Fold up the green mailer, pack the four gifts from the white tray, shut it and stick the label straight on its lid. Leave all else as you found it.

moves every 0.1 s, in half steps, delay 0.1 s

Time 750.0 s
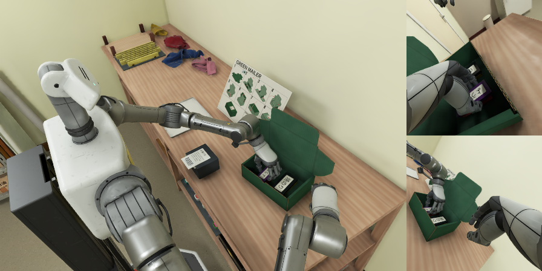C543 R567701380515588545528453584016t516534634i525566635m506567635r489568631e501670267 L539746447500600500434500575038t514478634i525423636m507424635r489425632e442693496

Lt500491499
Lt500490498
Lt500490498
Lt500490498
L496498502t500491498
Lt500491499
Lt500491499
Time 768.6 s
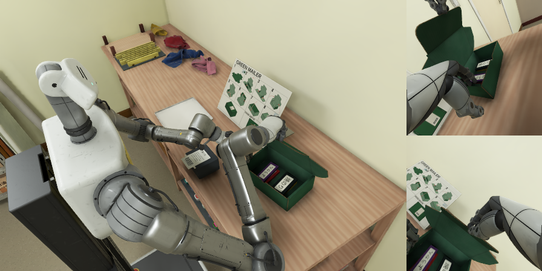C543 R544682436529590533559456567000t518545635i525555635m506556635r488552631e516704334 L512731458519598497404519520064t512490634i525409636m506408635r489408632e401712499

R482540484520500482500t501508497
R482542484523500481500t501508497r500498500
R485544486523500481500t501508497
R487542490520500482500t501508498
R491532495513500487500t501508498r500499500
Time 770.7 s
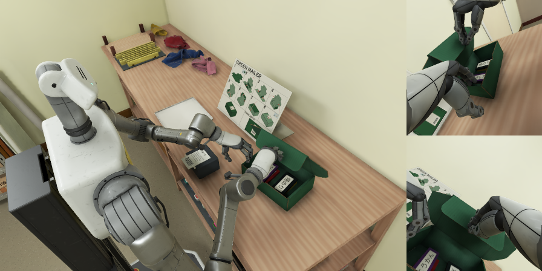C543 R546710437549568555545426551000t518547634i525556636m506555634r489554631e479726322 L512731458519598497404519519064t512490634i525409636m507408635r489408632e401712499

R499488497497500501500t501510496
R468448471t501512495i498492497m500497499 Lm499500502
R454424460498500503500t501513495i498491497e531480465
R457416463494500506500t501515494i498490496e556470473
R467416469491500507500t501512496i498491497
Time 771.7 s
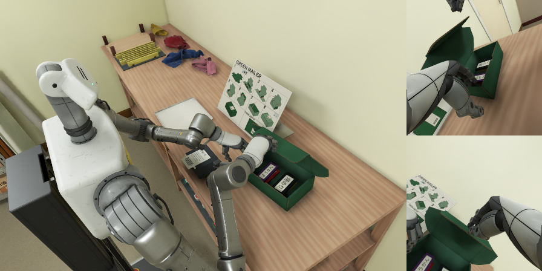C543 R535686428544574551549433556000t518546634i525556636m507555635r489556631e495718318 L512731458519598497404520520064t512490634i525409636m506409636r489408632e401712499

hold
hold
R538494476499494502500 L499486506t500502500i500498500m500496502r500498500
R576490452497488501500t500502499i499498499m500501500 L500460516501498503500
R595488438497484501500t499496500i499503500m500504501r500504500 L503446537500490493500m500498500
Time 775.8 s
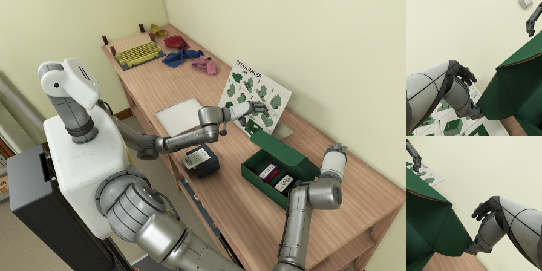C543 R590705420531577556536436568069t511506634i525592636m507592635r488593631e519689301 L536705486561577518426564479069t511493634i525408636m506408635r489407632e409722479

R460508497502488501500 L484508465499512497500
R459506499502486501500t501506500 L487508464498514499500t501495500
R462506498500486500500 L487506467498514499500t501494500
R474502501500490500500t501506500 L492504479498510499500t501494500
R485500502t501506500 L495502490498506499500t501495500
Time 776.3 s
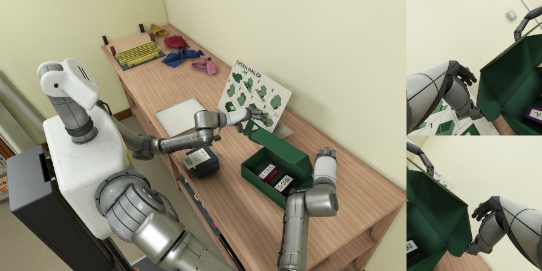C543 R582707419524577560527436572067t512509634i525592636m507592635r488593631e519682295 L533707478563577511424564487067t512491634i525408636m506408635r489407632e404723481

R492498502502498501500 L496498495t501496500
L497498498
hold
hold
R482498506505496510500t500502500 L500498488490506497500
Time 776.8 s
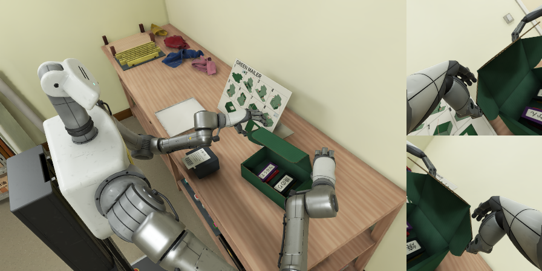C543 R581707419523576560527435571064t512511634i525592636m507592635r488593631e520681295 L533707477563577510424564488065t512489634i525408636m506408635r489407632e404723481

R470498510510490518500t500501500i500501500 L500498477481512493500t500499500m500499500
R467498515510486518500 L502500473479514492500
R471500517509488517500t500500501m500501500 L506502475483514494500t500500501r500499500
R474502520505488515500 L511502478485512498500
R477502523501488510500t500502500i500499500m500499500r500499500 L512502479488512500500t500498501i500501500m500501500r500501500
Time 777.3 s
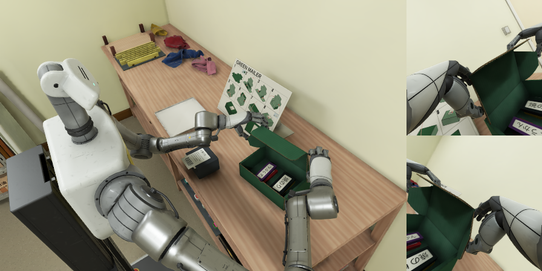C543 R574707422505574567529434570067t512509634i525593636m507593635r488593631e525671295 L535707470566574491425565487068t512491634i525407636m506407635r489407632e403722483

R478502524499488509500 L514504480491514504500t500497500
R479504523498486511500t500501500r500498500 L513504482491514504500t501489499i500505500m500503500r500504500
R482504517498486511500t501503500i500498500m500498500 L507504485491514504500t501479497i500511499m500506499r500505500
R485504510498486511500t500507500i500496500r500497500 L501504487492514502500t500487499i500507500m500503500
R485506502498486511500t501519498i499491499m500495499 L496504488491514504500t500489498i500508499m500506499r500504500
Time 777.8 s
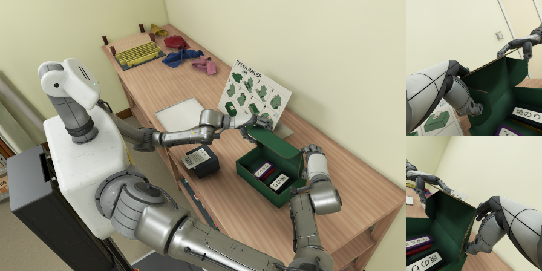C543 R569709427491575566525438574065t512509634i525590636m507591635r488591631e534655302 L538709465562575477422562491049t514478633i524414635m506412635r489412632e406718490

R486506496498486511500t501523498i499489499m500494499r500497500 L490506489491514504500t499495500m500505500r500503500
R485508491498488508500t502531495i499484498m500490499 L486508489492514502500t499500500i500501500m500501500r500500499
R483510490499490506500t499494501i501503501m500500501r500498500 L484514488493512503500t500502500r500499500
R479512488499492506500t497485501m500502501 L481516489495508504500t500503500i500499500m500497500r500498500
R479516488497492505500t497481502i501506501m500500501r500495500 L479516488496506502500t500501500i500502500m500499500r500500501
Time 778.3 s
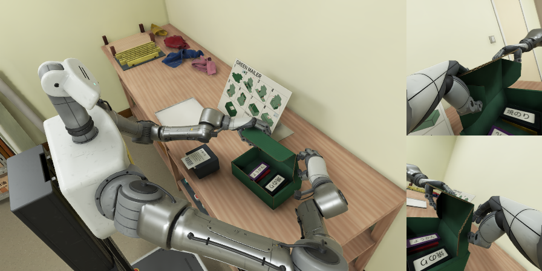C543 R565711424479575563522440577046t514522634i525583636m507585635r488587631e537647306 L535712461557575466419559496049t514479633i524413635m506414635r489413632e404714497

R480520486t498486500i500503500m500501500r500499500 L479520488i500502500
R482520487t499497500i500500499m500499500r500499500 L480524486
R483522485t500501500i500501500m500501500 L480526486i500505500m500501500r500501500
R483524485i500499500m500499500 L479534488t500502500i501501500r500502499
R484526488t500504500 L481542489t500498500i500503500r500504499
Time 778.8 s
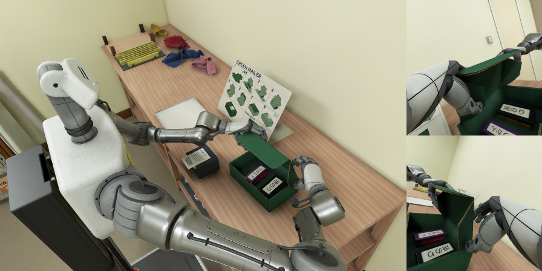C543 R561717420477575562521441578055t513514634i525585635m507585635r488586631e536650304 L530714458556575464419559497053t514480633i524408635m506414635r489414632e400715495

R485526491t501511499i499494499m500497499 L483550490t500492499i500507500m500502500
R490518497t501516498i499490499m500495499r500493500 L488550493500500500500t501484498i499514500m500504499
Rt501514498 Lt502478495i499520500m500506499
Rt500510499i500490499r500493500 L495548497t501484496i499518500m500504499
Rt500505500i500492500 Lt499496499i499513501m500501500
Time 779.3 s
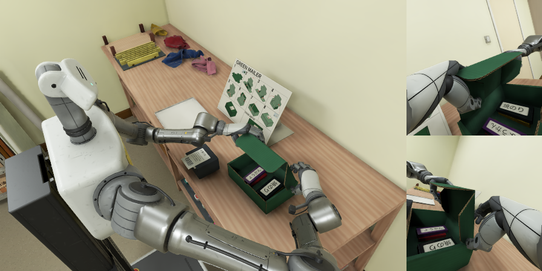C543 R560721418477575562521441578048t513519634i524586635m507580634r488579631e535652303 L529715457555576464418558498036t517464631i525406634m506417634r489417631e399715496

Rt499503500i500493500m500501501 Lt498506502i499510501m500499500
R498500503t499500500i500495500m500502501 L495548497t497511502i499508501m500498500
R502498501t499499500 L495540497t498510502i500508501
R505496499t499499500i501496500 L494532499t498507501i500508501m500498500
R508494498m500501500 L494524499t499505501i500508502
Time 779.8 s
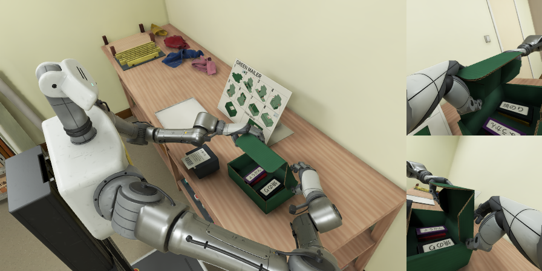C543 R560721418477575562521442578049t513518634i525584636m507582635r488577631e535652303 L528715457554576464418557498050t514476633i526404634m506415635r489417631e399715496

R508488498501500498500 L493516500i499508501
R503482499502508497500i500500499m500502500r500502500 L496512502497498498500t500498500i499510501m500501501
R497476501501514494500i500501500r500505500 L498512503495498501500t500492499i499512500m500502500
R494474499501518491500t500497500i500505500m500504500r500509500e475522459 L500510504493498503500t501486498i499514500m500504500
R494474499502518489500t500499500i500502500m500502500r500506500 L503510507492500505500t500489498i499512500m500502499
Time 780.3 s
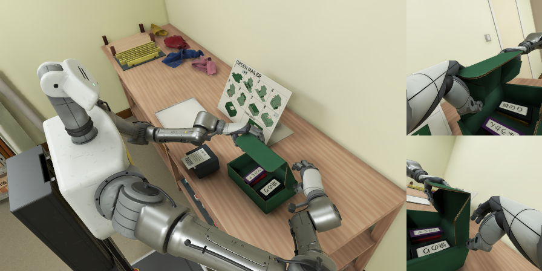C543 R562716418485575564525440576050t513517634i525584635m507584635r488582631e532653297 L528715457552577463416555496046t515474633i525407635m506416635r489417631e399715497

R492478502501518491500t499496500i500504500m500504500r500507500 L505508508492500505500t499497499i499509500
R491478504501518491500t500499500i500501500m500501500r500502500 L505506508493500508500t498505500i500506500m500499500
R492476502502516492500t499496500i500504500m500504500r500504500 L506504506493500508500t497507501i500504500m500498501
R497474498503518490500t500499500i500501500m500501500r500501500 L506504506493500508500t498506501i500503500m500497501
R498474499503518490500t499497500i500504500m500503500r500503500 L506500506494500510500t498503500i500502500
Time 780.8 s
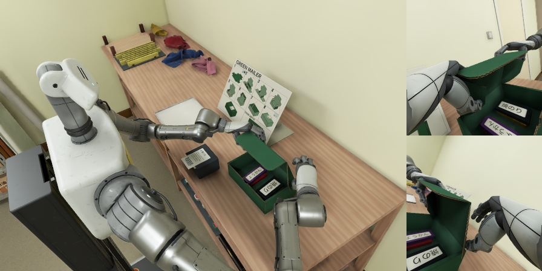C543 R561710418501575566531437571059t512513634i525588635m507588635r488589631e517678288 L529714459548578459413550493048t514477634i525410635m506415635r489417631e401712499

R497476498503520490500t500499500i500501500m500501500r500501500 L506500506494500510500t499502500i500501500
R496476502502518492500t499496500i500503500m500503500r500503500 L507500504495500509500t499501500e516482516
R496478502502516492500t499496500 L505500503496500507500t499498500
R496482502501512494500 L502502504497500505500t500493499i500503500m500501500
L501502503t500491499i500504500
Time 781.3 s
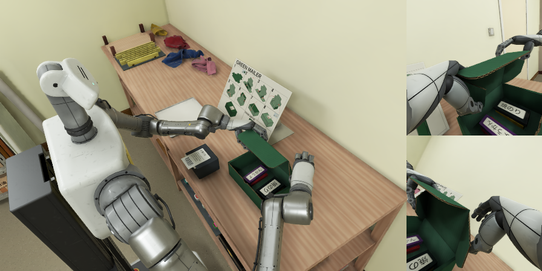C543 R561705417515574566537434565066t512509634i525591635m507591635r488592631e503699292 L531714459543579456410544491051t514479634i525410635m506414635r489417631e405709502

R496496502501502498500 Lt500492499
L500502500499500502500t499496500i500505500m500502500r500501500
Lt498499500r500502500
Rt500501500 Lt498501500i500504500
Lt498501500i500503500
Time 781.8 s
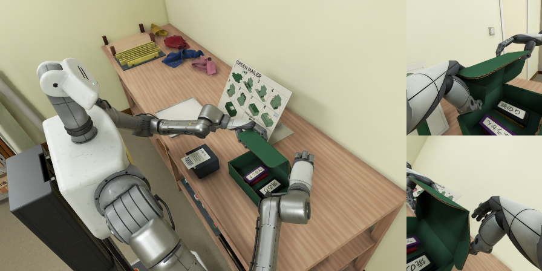C543 R561705417516573566537434565067t512508634i525591635m507591635r488592631e502700292 L531714459542579456410543491045t514475634i525411635m506416635r489418631e405709502

Rt500502500 Lt499502500
Lt499501500m500499500
Lt499501500i500502500
hold
Rt500501500
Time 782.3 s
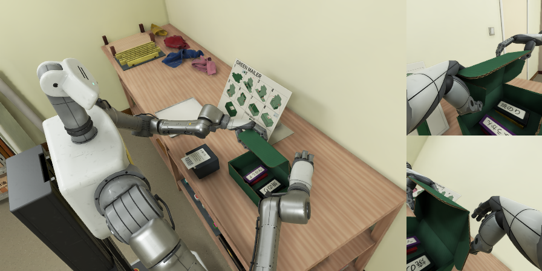C543 R561705417516573566537434565066t512509634i525591635m507591635r488592631e502700292 L531714459542579456410543491049t514478634i525410635m506416635r489419631e405709502

L502506501
Rt500502500 L502510501
L502514501
L502516501
R500500500 L503520502
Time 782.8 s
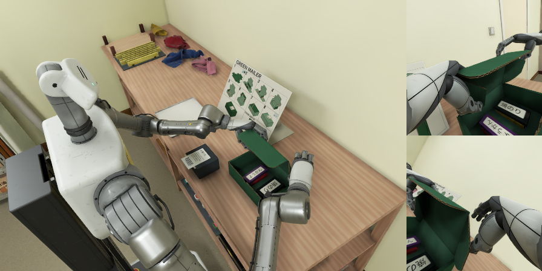C543 R561705417516573566537434565064t512511634i525591635m507591635r488592631e502700292 L531714460543579456410544491049t514478634i525410635m506416635r489419631e405709502

L503520502
Rt500500499
Rt500499499
L503518499
Rt500498500
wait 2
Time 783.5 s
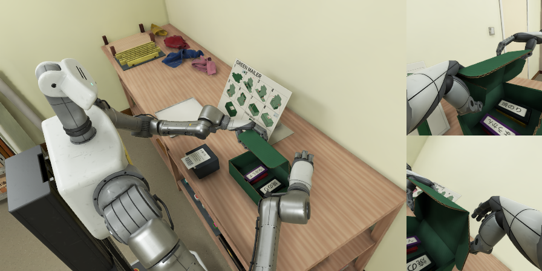C543 R561705417516573566537434565065t512510634i525591635m507591635r488592631e503700292 L531715460543579457411544491049t514478634i525410635m506416635r489419631e405709502

Rt500498501
hold
R502502501
hold
hold
R500500500
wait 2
L501510498
L499502497
Rt500500499 L499494497
